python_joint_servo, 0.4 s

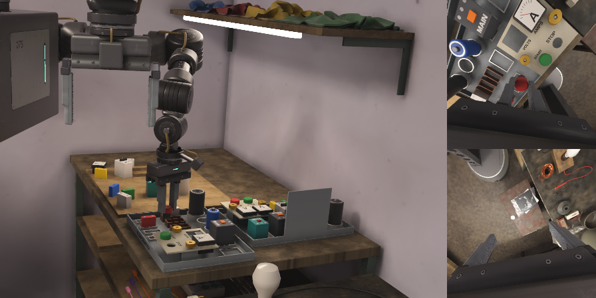R joints 153 46 -147 96 -83 38 -164, 461 -477 448, 0 0 -100, 97 26 0, 110. L joints 92 8 -114 103 -67 -3 -35, 456 74 106, 0 0 -100, -63 -77 0, 26. Torso joints 838. Camera 698 -1308 628, -8 97 -25, 99 9 7
right.servo_j([2.679, 0.800, -2.565, 1.675, -1.455, 0.663, -2.863])
right.gripper.move(0.110)
left.servo_j([1.611, 0.147, -1.989, 1.804, -1.162, -0.051, -0.618])
left.gripper.move(0.026)
torso.move(0.838)

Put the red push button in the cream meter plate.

right.servo_j([2.678, 0.800, -2.563, 1.677, -1.453, 0.662, -2.859])
left.servo_j([1.581, -0.105, -1.992, 1.453, -1.153, 0.058, -0.786])
left.gripper.move(0.015)
torso.move(0.839)
